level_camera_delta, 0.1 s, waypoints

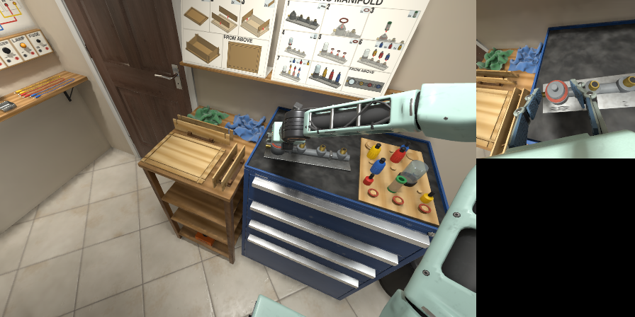R 163 524 603, 5 74 67, 100 0 -8, 71. Base. Camera 607, 0 72 69, 100 0 0

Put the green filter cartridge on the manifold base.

R519479479500501500475 B500501500
